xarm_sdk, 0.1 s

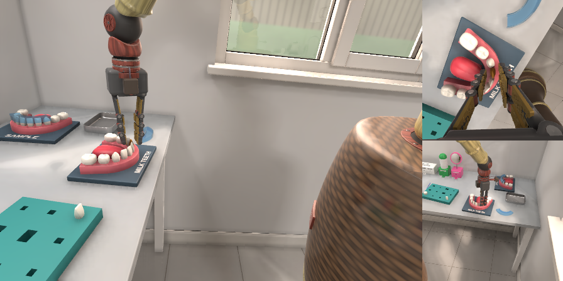R 687 -39 873, -1 0 -100, -58 -81 1, 25. Camera 258 409 1153, 35 -84 -42, -90 -43 10
arm.set_servo_cartesian([686.8, -39.0, 873.2, 179.7, 0.7, -35.5])
arm.set_gripper_position(163)

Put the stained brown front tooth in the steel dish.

arm.set_servo_cartesian([687.5, -38.5, 863.3, 179.8, 0.3, -35.5])
arm.set_gripper_position(54)
